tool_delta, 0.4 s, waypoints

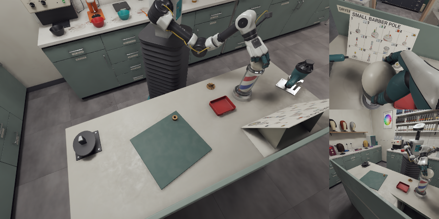R 485 553 686, 40 91 11, 27 0 -96, 80, tips 15 -1 125, 24 95 126, 7 94 125, -10 43 56, -22 42 51. Base. Camera 841, -3 82 57, 100 4 0

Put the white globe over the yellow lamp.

R497500508500500500485t501514501i499491501m500494500r500499500l500500500 B500500500
